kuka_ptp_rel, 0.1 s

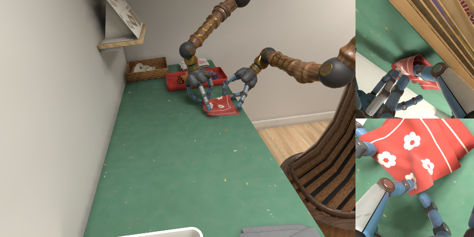R joints 31 69 -110 63 88 -76 33, 702 -231 40, -26 -1 -97, 97 3 -26, 22, tips 0 -15 179, 141 0 160, 0 27 179, -140 0 160. L joints -9 27 -75 81 -20 -84 86, 563 -235 34, 71 1 -71, -71 -2 -71, 16, tips 0 6 176, 139 0 161, 0 -30 179, -140 0 160. Torso joints 481. Base. Camera 867 926 644, 0 -85 -52, -99 7 -10

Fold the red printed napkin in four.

R: PTP_REL {A1 0.17, A2 0.18, A3 0.09, A4 0.35, A5 0.01, A6 -0.20, A7 0.14}
R: GRIP(22.5)
L: PTP_REL {A1 0.01, A2 -0.42, A3 -0.15, A4 0.53, A5 -0.38, A6 -0.46, A7 0.04}
L: GRIP(15.8)
